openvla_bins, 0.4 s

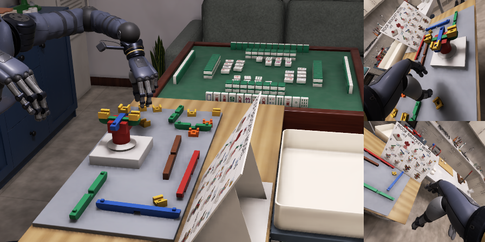R -336 -25 1085, 2 91 41, 96 9 -26, 96, tips 15 -12 123, 21 106 124, 4 106 125, -13 107 122, -28 104 102. L -130 -65 1663, 3 93 37, -46 -32 83, 45, tips 15 -17 125, 24 -77 125, 6 -77 125, -10 -41 65, -21 -39 59. Camera 743, -2 -91 -41

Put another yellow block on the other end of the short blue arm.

128 128 128 128 128 128 255 128 128 128 128 128 128 128 128 128 128 128 128 128 128 128 131 149 178 127 97 113 120 128 128 128 128 128 128 128 128 128 128 128 128 128 128 128
